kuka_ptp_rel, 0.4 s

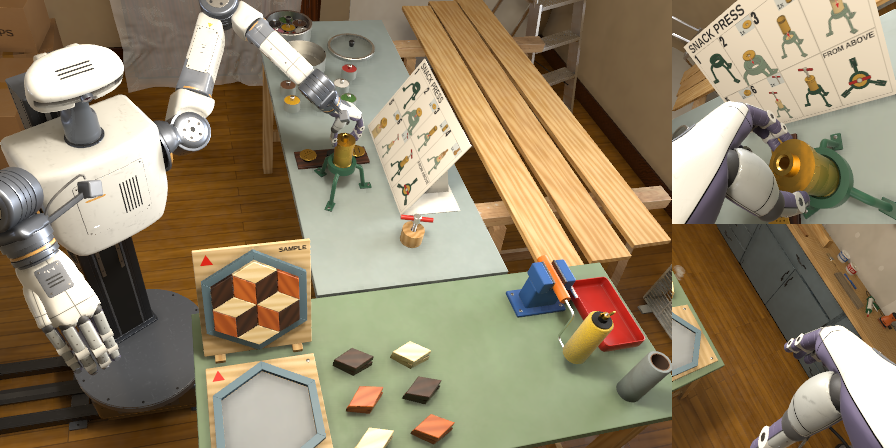R joints 133 42 -87 86 -86 97 -136, 538 -218 1281, 0 0 -100, 100 0 0, 96, tips 15 -12 123, 21 106 124, 4 106 125, -13 107 122, -28 104 102. L joints 44 140 -62 125 76 -61 87, 221 637 997, -1 0 -100, -15 -99 0, 52, tips 16 -10 124, 24 -78 126, 6 -77 125, -9 -40 59, -21 -40 53. Torso joints 616. Base. Camera 1053 -301 2032, -44 50 -75, 68 73 9

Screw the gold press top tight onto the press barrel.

R: PTP_REL {A1 0.12, A2 0.01, A3 0.05, A4 0.08, A5 0.05, A6 0.11, A7 0.07}
L: PTP_REL {A1 15.65, A2 1.40, A3 -8.88, A4 -5.35, A5 16.22, A6 12.88, A7 -53.87}
L: GRIP(37.4)
L: SET_ring({ring_x -0.9, ring_y -1.6, ring_z -1.2})
L: SET_little({little_x -0.3, little_y -0.7, little_z -1.2})
